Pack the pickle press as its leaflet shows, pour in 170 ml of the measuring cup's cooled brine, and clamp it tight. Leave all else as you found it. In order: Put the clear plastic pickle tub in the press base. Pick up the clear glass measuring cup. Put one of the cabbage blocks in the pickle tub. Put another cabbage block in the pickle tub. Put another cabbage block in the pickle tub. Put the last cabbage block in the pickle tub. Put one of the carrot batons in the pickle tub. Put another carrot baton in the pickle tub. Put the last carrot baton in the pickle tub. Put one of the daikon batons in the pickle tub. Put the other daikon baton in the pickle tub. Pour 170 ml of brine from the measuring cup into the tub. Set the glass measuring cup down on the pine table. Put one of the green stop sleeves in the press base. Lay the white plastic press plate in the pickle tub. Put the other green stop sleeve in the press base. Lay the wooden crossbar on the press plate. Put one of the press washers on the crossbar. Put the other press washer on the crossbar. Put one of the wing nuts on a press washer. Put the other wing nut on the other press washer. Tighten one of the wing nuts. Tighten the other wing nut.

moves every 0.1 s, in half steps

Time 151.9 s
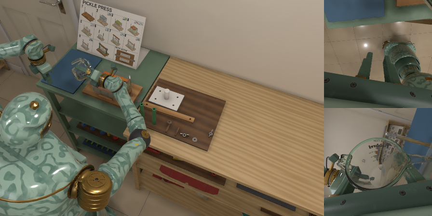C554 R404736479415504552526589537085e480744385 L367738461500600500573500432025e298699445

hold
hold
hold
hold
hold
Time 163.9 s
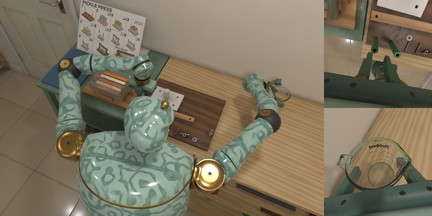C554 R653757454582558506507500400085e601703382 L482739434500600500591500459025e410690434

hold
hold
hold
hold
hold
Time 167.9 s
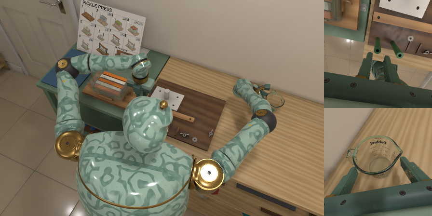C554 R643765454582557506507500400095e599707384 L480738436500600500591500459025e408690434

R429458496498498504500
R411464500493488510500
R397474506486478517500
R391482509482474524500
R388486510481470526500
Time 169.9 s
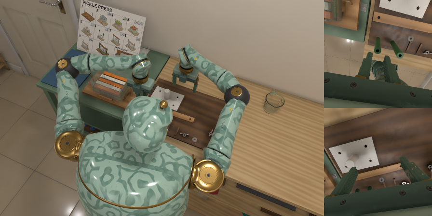C554 R532747460502600501590498457095e572690400 L480738436500600500591500459025e408690434

R482496499497496505500
hold
hold
hold
L499528497500500500509
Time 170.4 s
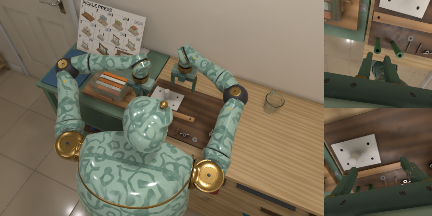C554 R530746461500600500591500459095e571691401 L480738436500600500591500459025e408690434

L499556497
L498564499
L498556499
L499542497
L499528497
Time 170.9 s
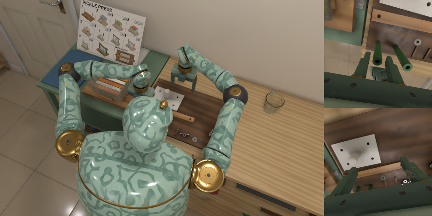C554 R530746461500600500591500458095e571691401 L480753435500600500591500459034e408698436

L500514500
L500504500
hold
hold
L501498498500500500466
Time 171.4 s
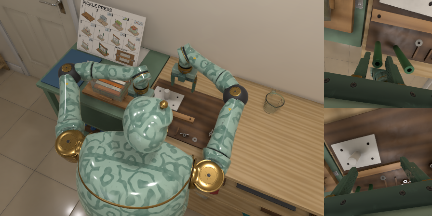C554 R530746461500600500591500458095e571691401 L480754435500600500591500459034e408700436

hold
hold
hold
R486500504 L498484499
R465502515 L498456499
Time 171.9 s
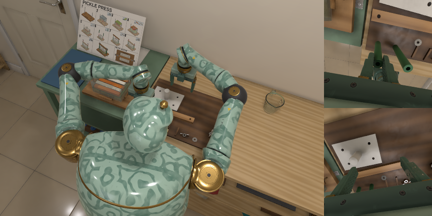C554 R528747461500600500591500458095e570691402 L480751435500600500591500459019e408699436

R441502525 L487432502500496500500
R426502532 L468422505500492500500
R428502532 L445422509500488500500
R444502524 L426426510500486500500
R467502514 L420430513499484502500
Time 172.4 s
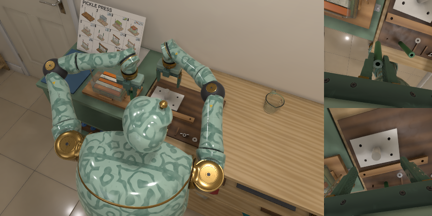C554 R512747468500600500591500459095e551693408 L469733437501600500594499466019e398688430

R488500505 L418432512499482502500
L418432512499482502500
L417432514499482502500
L417432514499482502500
L418434512501482503500
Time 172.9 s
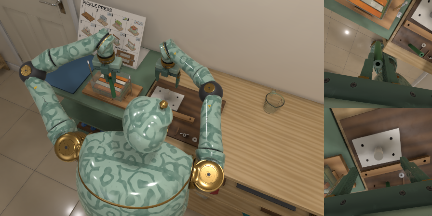C554 R511748469500600500591500458095e549694408 L445714442501600500599499483019e382681419

L428440511502484501500
L447456510500488500500
L469474506499494502500
L486490504
hold
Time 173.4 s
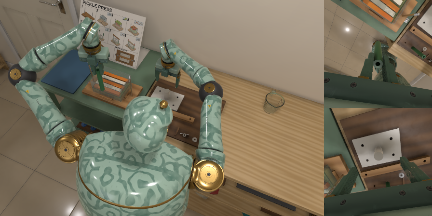C554 R511748469500600500591500458095e549694408 L435706444500600500600500491019e376677412

hold
R498498499
R500508500500500500460 L501498498
R501524498500500500460
R501542498500500500460
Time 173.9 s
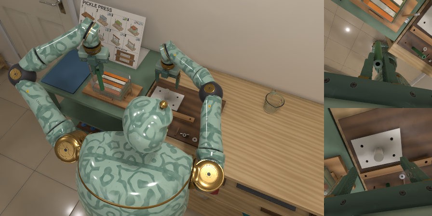C554 R511751469500600500591500458094e549695408 L435706444500600500600500491019e376677412

R501556498
R501562498500500500462
R501564498
R501554498
R501538498
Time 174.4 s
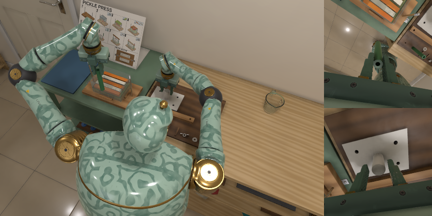C554 R511767469500600500591500458042e551704410 L436706444500600500600500491019e376677412

R499522497
hold
hold
R500498500
hold
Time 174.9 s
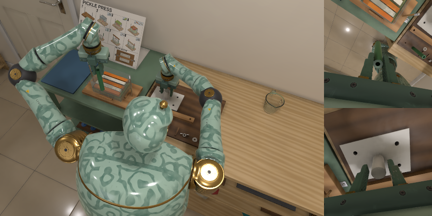C554 R511769469500600500591500458042e551706410 L436706444500600500600500491019e376677412

hold
R501500498500500500460
R501500498502500501460
R500498500502500501463
R498498499500500500500
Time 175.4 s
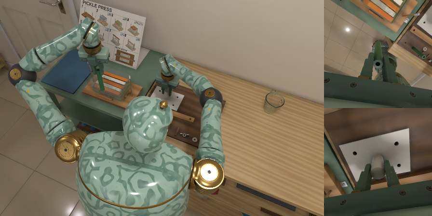C554 R511769469500600500591500458027e552706410 L436706444500600500600500491019e376677412

R498486499
R500462500 L499496497
R493438492500498500500
R479422480500494500500
R464420467500488500500
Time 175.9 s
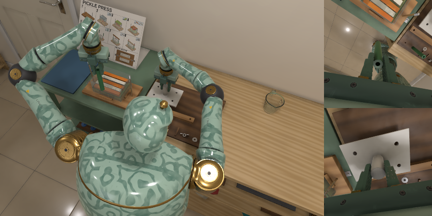C554 R508756467500600500592500461027e551699409 L436705444500600500600500491019e376677412

R453424456500484500500
R449428452500482500500
R447428451500482500500
R444428449500482500500
R445428450500482500500
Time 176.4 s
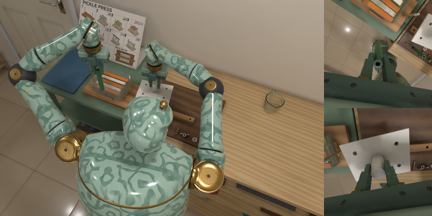C554 R494737454500600501597500477027e548686406 L435705444500600500600500491019e376677412

R447428451498482499500
R447430451498482499500
R454442459500484500500
R467458468499490502500
R481474481499494502500 L501498498
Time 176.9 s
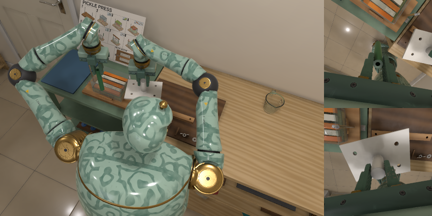C554 R482722443500600500600500490027e540676402 L435705443500600500600500491019e376677412

R493486492
hold
hold
hold
B500502499
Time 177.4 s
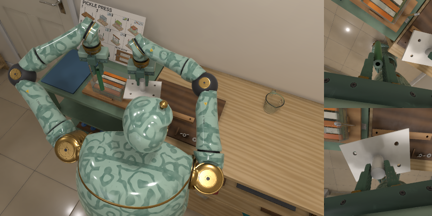C554 R482721443500600500600500491027e540675401 L435705443500600500600500491019e376677412

B500508496
B501517491
B501527486
B501536483
B501542479
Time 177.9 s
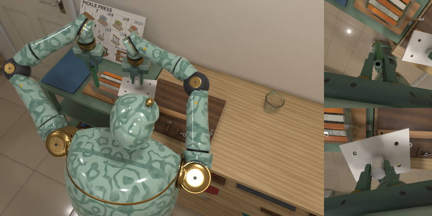C554 R474721446500600500599500486027e532675402 L428705449500600500599500486019e369677419

B502548476
B502551474
B503554472
B503553473
B502552474
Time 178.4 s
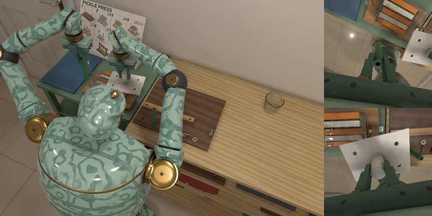C554 R460721454500600500597500477027e513675404 L414705461500600500597500476019e352677437

B502548476
B502542479
B501536482
B501529486
B500519491
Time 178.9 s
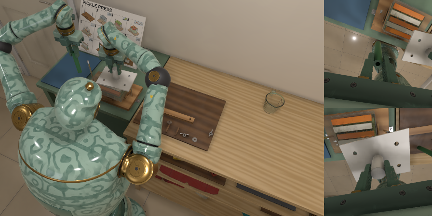C554 R449721461500600500595500470027e499675407 L404705471500600500595500470019e341677452

B500510495
B502508496
B506517491
B510531485
B514543480
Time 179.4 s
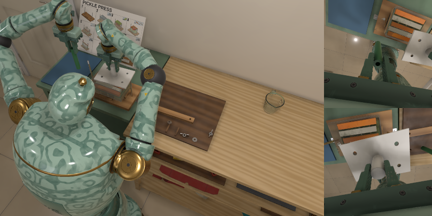C554 R447721465500600500595500467027e493675411 L403705476500600500594501467019e337677460

B517551475
B517551474
B515546477
B512537482
B508524489
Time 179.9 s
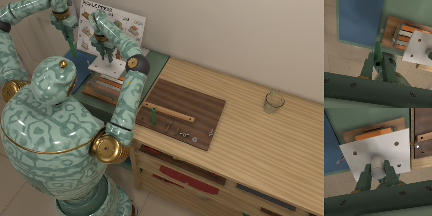C554 R438721482500600500591500459027e480675423 L394705497500600500591500459019e328677485

hold
hold
hold
hold
L496500503500498500500
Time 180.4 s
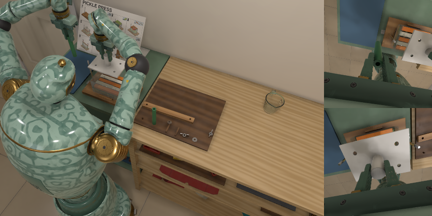C554 R437721483500600500591500459027e479675424 L394705498500600500591500459019e327677488

hold
L502498496
hold
hold
hold
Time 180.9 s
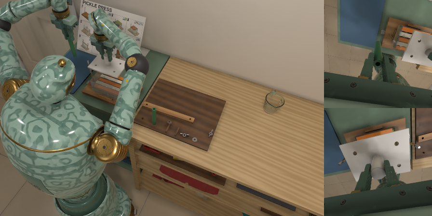C554 R437721483500600500591500459027e479675424 L394705498500600500591500459019e328677488

R498518499
R496542498
R496560500
R497566501
R498554499
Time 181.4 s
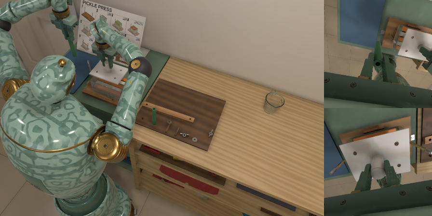C554 R437735483500600500591500459027e481681426 L394705498500600500591500459019e328677487

R496536498
R496516498
hold
hold
hold
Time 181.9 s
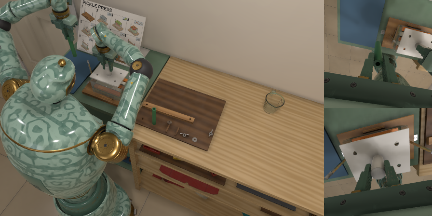C554 R436738483500600500591500459027e482684427 L394705498500600500591500459019e328677487

R501510498
R501522498
R501530498501500498500
R501528498
R498516499
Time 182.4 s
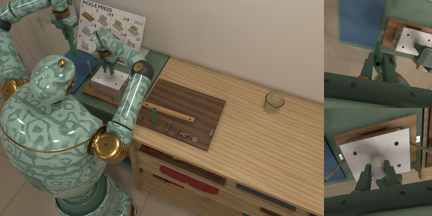C554 R437744483501600500591499459027e483687428 L394705498500600500591500459019e328677488

hold
R499498497
hold
R501500498
R498516499
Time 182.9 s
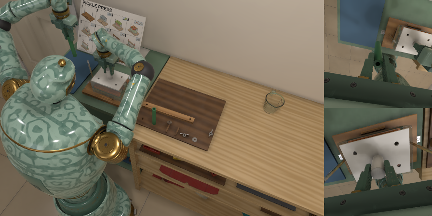C554 R437746483501600500591499459027e483688428 L394705498500600500591500459019e328677487

R498532499
R499534497
R501526498
R501512498
hold
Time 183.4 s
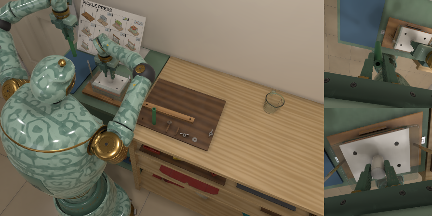C554 R437753483501600500591500459027e484692429 L394705498500600500591500459019e328677487

hold
hold
R499500497500500500500
hold
hold
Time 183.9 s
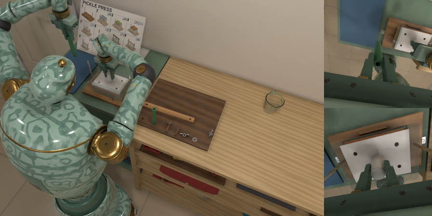C554 R437753483501600501591500459027e485692429 L394705498500600500591500459019e328677488

R500500500
R500500500498500499515
hold
hold
hold
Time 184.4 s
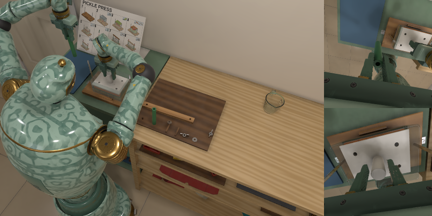C554 R437753483501600500591499459042e484692429 L394705498500600500591500459019e328677487

R501484498
R501454498
R512430495500506500500
R533426486500518500500
R560434478500532500500 L514498492
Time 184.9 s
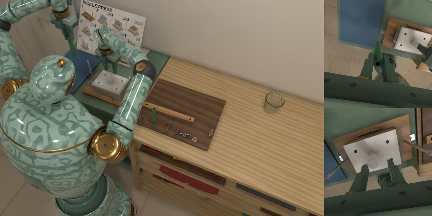C554 R441739481501600501587500451042e486685426 L394705498500600500591500459019e328677487

R580446470499544502500 L543498480
R593460466499550502500 L572498468
R600474463500554500500 L591498458
R601490464500556500500 L603500453
R600508463498556499500 L605500450
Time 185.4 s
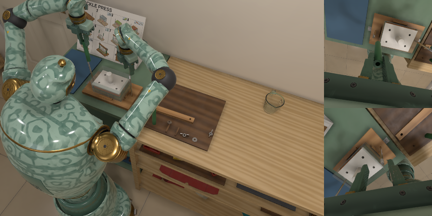C554 R467732472500600501554501416042e504680412 L416705488499600500591501459019e345674491

R598524462498554499500 L606500451
R594538465498552499500 L605498453
R592546465498550499500 L605498453
R591550467498550499500 L606500451501500498500
R589550466500550500500 L606500451
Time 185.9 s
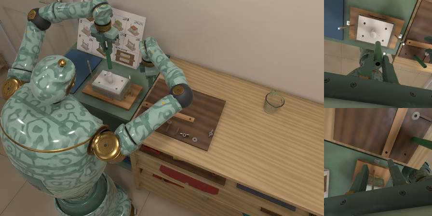C554 R489741464500600500514500401042e519687398 L441705477499600500591501459019e373671487

R589550466500550500500 L605498453
R589548466500548500500 L594498457
R586548467499548497500 L570498467
R574542472499542497500 L543498480
R554532479500532500500 L518498492
